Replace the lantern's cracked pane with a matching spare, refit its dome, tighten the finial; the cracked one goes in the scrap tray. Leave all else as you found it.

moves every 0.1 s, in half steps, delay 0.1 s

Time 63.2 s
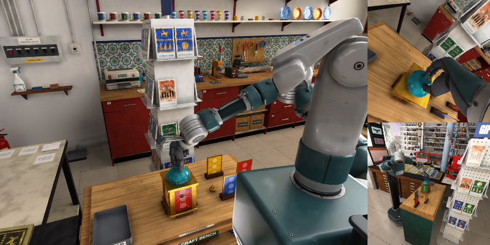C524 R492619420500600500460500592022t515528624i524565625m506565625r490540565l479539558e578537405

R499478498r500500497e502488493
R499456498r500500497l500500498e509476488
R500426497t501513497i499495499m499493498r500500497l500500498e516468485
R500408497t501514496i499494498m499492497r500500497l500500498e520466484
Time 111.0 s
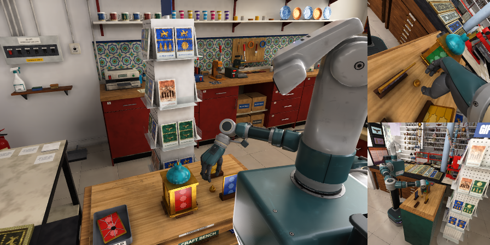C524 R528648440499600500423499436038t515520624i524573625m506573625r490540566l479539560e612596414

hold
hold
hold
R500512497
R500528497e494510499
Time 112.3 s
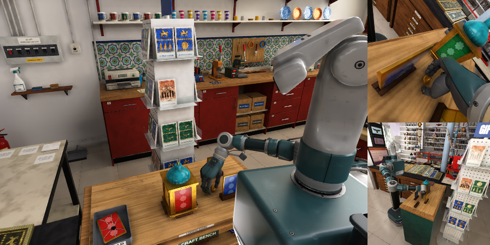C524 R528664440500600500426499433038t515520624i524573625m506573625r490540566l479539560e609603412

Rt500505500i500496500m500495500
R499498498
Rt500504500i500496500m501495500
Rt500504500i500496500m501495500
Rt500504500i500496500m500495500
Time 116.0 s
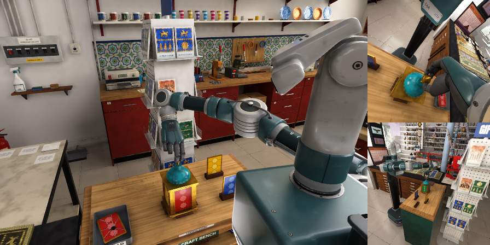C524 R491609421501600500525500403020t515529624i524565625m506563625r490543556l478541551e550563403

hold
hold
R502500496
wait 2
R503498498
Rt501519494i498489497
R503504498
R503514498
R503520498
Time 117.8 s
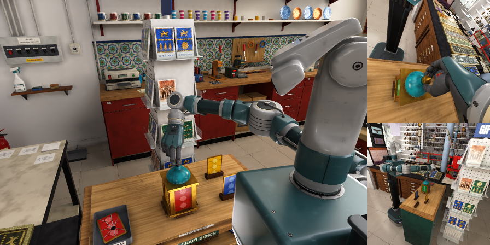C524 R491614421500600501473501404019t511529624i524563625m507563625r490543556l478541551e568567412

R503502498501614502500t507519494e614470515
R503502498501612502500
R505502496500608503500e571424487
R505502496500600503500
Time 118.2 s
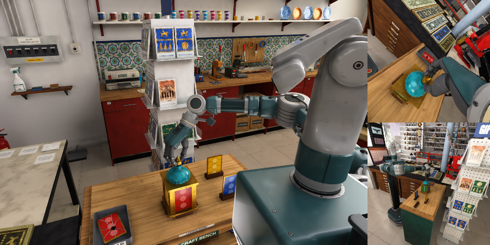C524 R492614421501600501413501452020t513529624i524564625m507564625r490543556l478541551e590561415

R503500495498592501500e508384458
R501500494500584500500
R501500494500578500500t506518495i497489497m499490497e440362420
R501500494500572500500
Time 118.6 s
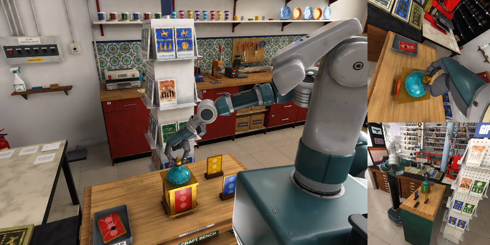C524 R492614421500600500401500515020t514530624i524565625m507564625r490543556l478541551e593538407

R501500494500570500500e409398401
R501500494502572499500e417434417
R502502496502576499500e436466444
R500502497500580500500e454494477
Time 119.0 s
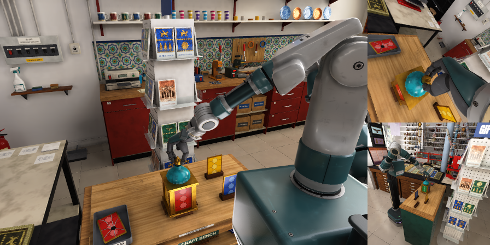C524 R492614421500600500421500561020t515530624i523565625m506564626r490543556l478541551e577517389

R500500497500590500500e465520507
R500500497500602500500e463544531
R500502497500610500500e456564545
R500500497500612500500t501519494i499488496e450582549
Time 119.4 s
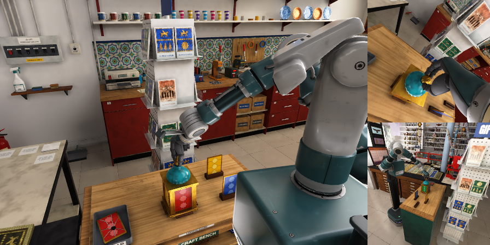C524 R492614421500600500471500596020t517529624i523565625m506563625r490543556l478541551e569519388

R500500497500614500500e445600550
R502500499500614500500e444614549
R502500499500614500500e445624540
R504500499499612498500e445626528
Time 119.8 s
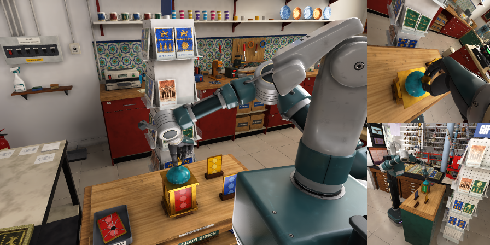C524 R492614421499600500548500588020t516529624i524564625m506562625r490543556l478541551e559538398

R504500499499590498500
R506500498500548497500
R506500498
R506500498500502500500
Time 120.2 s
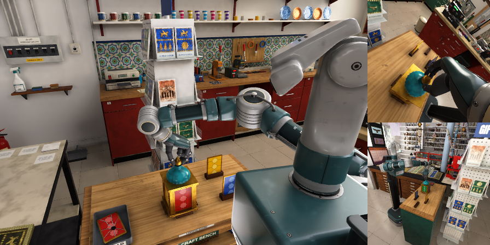C524 R492614421500600500589500546020t515528624i524564625m506562625r490543556l478541551e551555401

hold
Rt501510498i499495499m500497499
R504500499500498500500t499500500i500500501m500500501
R504500499500488500500t500499500i500501500m500501500
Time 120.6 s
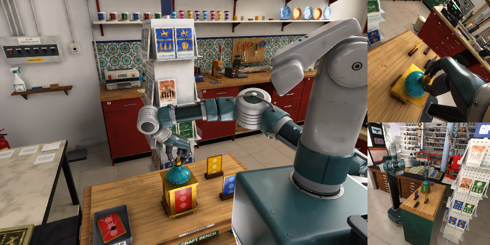C524 R492614421500600500589500546020t515527625i524564625m506562625r490543556l478541551e551555401

R504500499500476500500t500499500i500502500m500502500
R504500499500450500500t500499499i500503499m500503499e530500519
R502500499502420499500t500499500i500503500m500503500e552504531
R502500499501398502500t500496499i500505500m500508500r500499504l500499502
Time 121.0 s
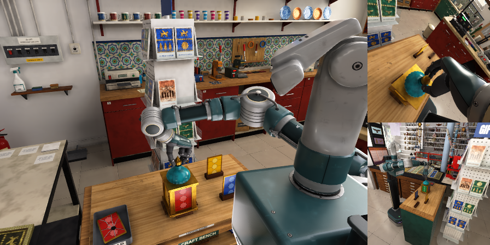C524 R492614421500600499574500567026t516524625i524566625m506564625r490543556l478541551e554554403

R502498499500390500500l500498505e584506539
R500496497500390500500t500498500r500498507e592520540
R500500497500390500500e596534539
R500500497500390500500t500501500i500501500r500500503l501500502
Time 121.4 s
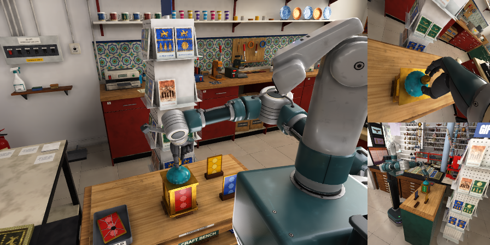C524 R492614421500600500507500600035t515521624i524570625m506571625r490541561l478539556e570556410

R500500497500388500500r500500502
R499500498500390500500r500500502l500500502
R499500498500392500500l500500502
R499500498498396501500r500500502
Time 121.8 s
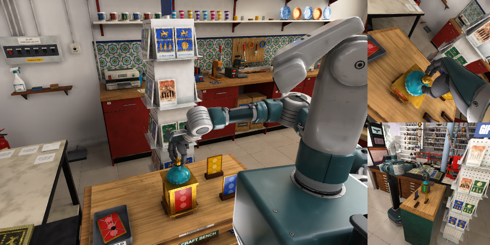C524 R492614421501600500434500575034t516522624i524571625m506572625r490541564l478539558e589562416

R499500498498402501500
R497500500498406501500l501500501
R496500498498408501500
R496500498500408500500r500499500
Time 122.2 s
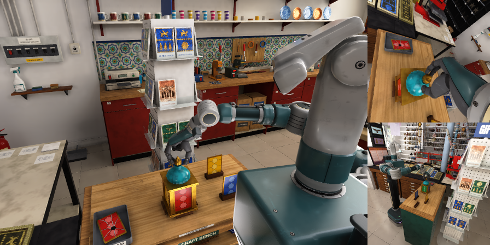C524 R492614421500600500401500516034t516522624i524571625m506572625r490541566l479539559e598570417

R498502497500404500500
R498500497500398500500e439526500
R498500497500392500500
R498498497502390499500
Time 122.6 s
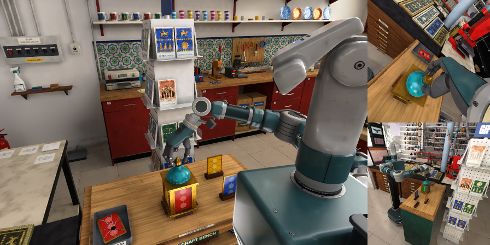C524 R492614421500600500414500450034t516522624i524571625m506572625r490540566l479539560e591578417

R498500494500388500500e388490481
R498500494500388500500
R498498497502394499500
R499500498502404499500e389446452
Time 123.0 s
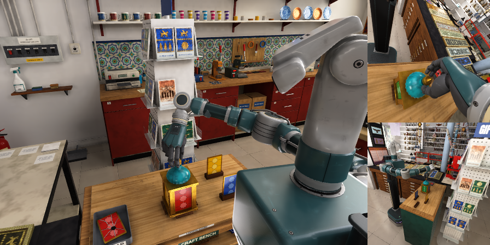C524 R492614420499600499474499403034t516522624i524571625m506572625r490540566l479539560e570577414

R500500497503414498500e405442450
R503496500504444499500
R502498496502476499500
hold
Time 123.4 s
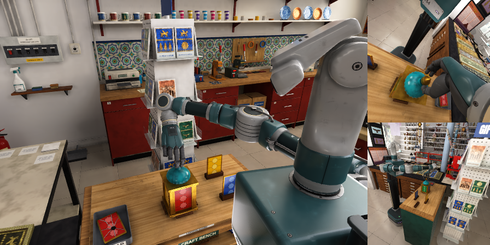C524 R491613420500600500524500403034t516522624i524571625m506572625r490540566l479539560e552569405

hold
R500500497500500500500t499501500i500499500m500498500
Rt499504500i500496500m500495500
R500500497
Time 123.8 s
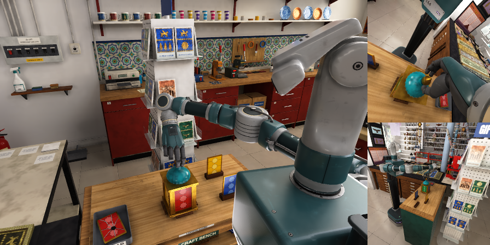C524 R492614421500600500524500403033t515522624i524571625m506571625r490540566l479539560e552569405

Rt500504500i500496500m500495500
Rt500504500i500496500m500495500
Rt500499500i500496500m500495500
Ri500496500m500495500
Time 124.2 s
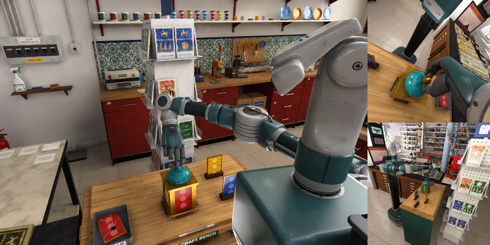C524 R492614421500600500524500403024t515526624i524566625m506565626r490540566l479539560e551569405

Ri500496500m501500500
R502500499i500495500
Rt501504500i499499500m500497499
Rt501512497i499496498m499492497r500501498l500500498
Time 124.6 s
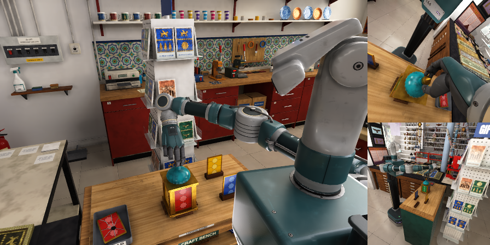C524 R492614421500600500524500403024t515524624i525563626m507564626r490540566l479539560e551569405

Rt502519495i498492497m499489496r500500497
R500500497500502500500t501517495l500500497
R500500497500514500500t501512497i499494498m500492497r500500497e514496505
R500500497500534500500r500500497l501500498
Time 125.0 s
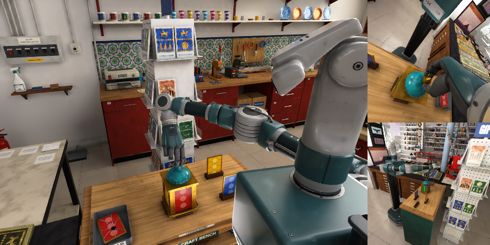C524 R492614421500600500523500403020t515527624i524563625m506562626r490540563l479539557e551569405

R502500499501566502500t501513497i499493498m500492497r500500497l501501498
R502500499501596502500r500500497l501501498e609500549
R503500500500614500500t500513497l500500498
R504500499500618500500t500515496m500491496r500501497l500500498e628484534
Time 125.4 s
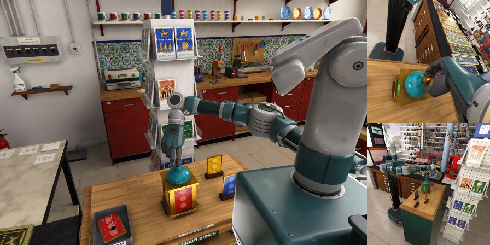C524 R491614421500600501472501404021t515527624i524562625m506563626r491540560l479540554e565569411

R503500500501618502500t502517495i498492497m500489495l500500498
R503500500501616502500t502518495i498491497l500501498e608448505
R502500499500610503500t503517495r499501498
R503500498500600503500m499488495l500501499e550402476
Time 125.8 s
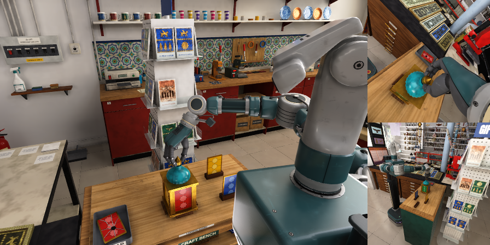C524 R492614421501600500411501455020t514528624i524562625m507563626r491541557l479541552e589563416

R503500498501592502500
R502500499502586499500r500502499l500501499e484366444
R500500497502580499500
R502498496502578499500e417360400
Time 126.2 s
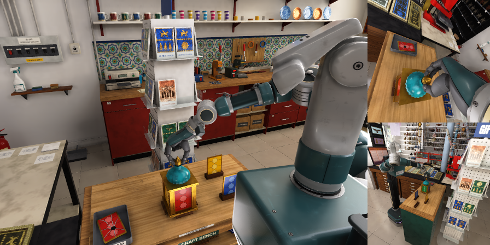C524 R492614421500600499402500518020t514528624i524563625m506563626r490542556l478542551e593540409

R502498496502574499500
R503498498502572499500e399412391
R503498498502574499500e419452419
R503500498502586499500e440484456
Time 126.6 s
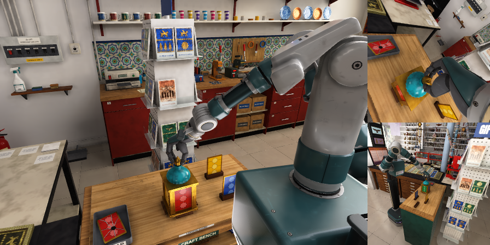C524 R492614421500600499423500564020t514528624i524563625m506564626r490543556l478542551e576516388

R503500498502596499500e455510492
R503500498502606499500e460536521
R503500498502614499500e458558540
R503498498502618499500e454578551
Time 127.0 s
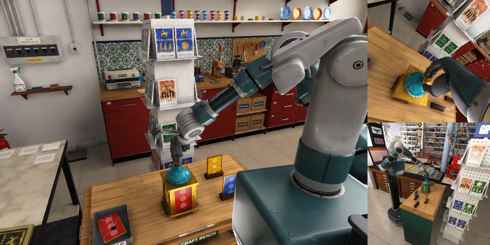C524 R492614421499600499482501598020t515528624i524563625m506563626r490543556l478542551e566516384

R505498496502618499500e450594557
R505500496499618498500e448610556
R505500496499618498500e447622549
R505498496499616498500e451628538
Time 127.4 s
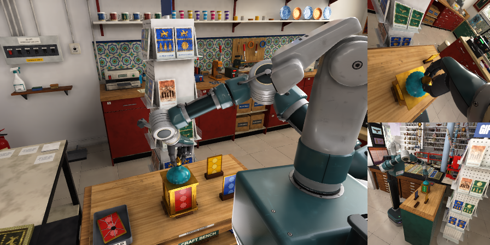C524 R492614421499600500561501580020t515528624i524563625m506563625r490543556l478542551e556534394

R505500496499614498500
R505500496500580500500
R503498495502536499500
hold
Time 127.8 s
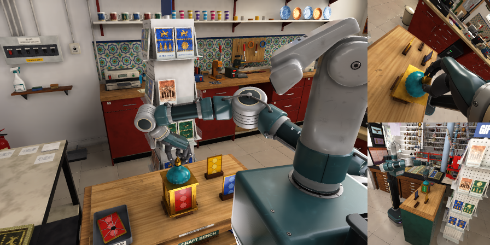C524 R492614421500600500597500525020t515527624i524562625m506562625r490543556l478542551e547553398

hold
R505498496500496500500t500516496i498493498m500491496
R505500496500492500500t500507499i499497500m500496499
R503500498500480500500t500499500i500501500m500501500e509502508
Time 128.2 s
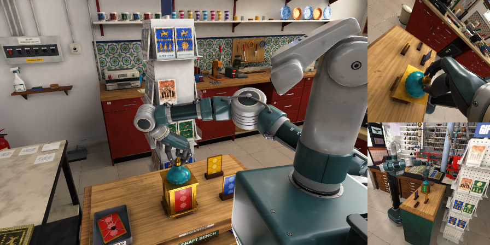C524 R492614421500600500597500525020t516526624i524562625m506562625r490543556l478542551e547554398

R503500498500462500500e521506517
R503500498500430500500t499499500i500502500m500502500e541506529
R502500499500402500500t499498500i500502500m500503500e560502537
R500498500500386500500t499496500i500505500m500505500e575498540
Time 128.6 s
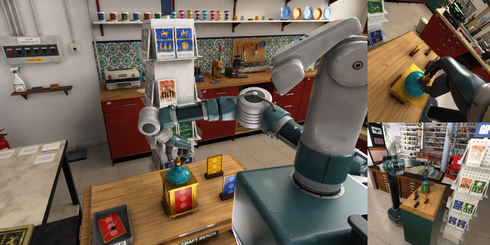C524 R492614421500600500582500557025t516524624i524565625m506563625r490543556l478542551e551554401

R500498500500384500500i500506500m500508500r500499502l500499501e586504542
R502498499501384502500t499498500m500506500r500498506l501498505e593512541
R502500499501384502500t500501500i499503500r500498505l500498504
R500500497500384500500r500498504l501498506
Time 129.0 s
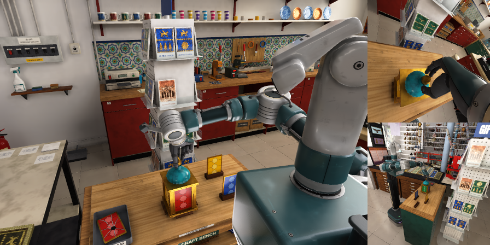C524 R492614421500600500514500599035t515521624i524571625m506571625r490541559l479540554e568555410

R500498497500384500500t500501500r500499505e603514524
R499500498500384500500l501499504
R499500498500386500500r500501503
R499500498500396500500r500500502e568514505
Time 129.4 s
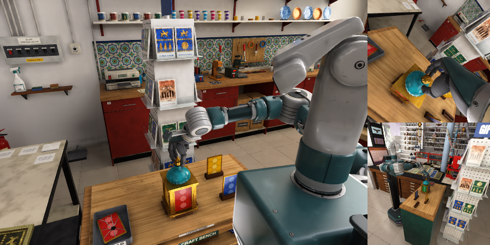C524 R492614421501600500437500577034t515522624i524571625m506571625r490540565l479539559e588558415

R499500498498406501500e544494498
R497498500498412501500
R497500500498414501500
R497500500498414501500
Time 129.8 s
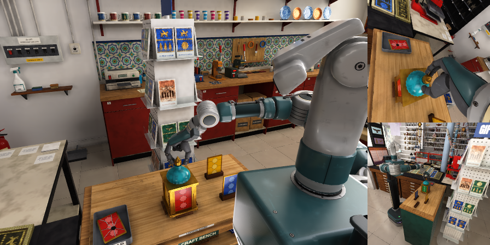C524 R492614421500600500402500521034t515522624i524571625m506571625r490540566l479539559e598561416

R497500500500410500500
R498500497500404500500e448550505
R496502495500398500500
R498500497500390500500
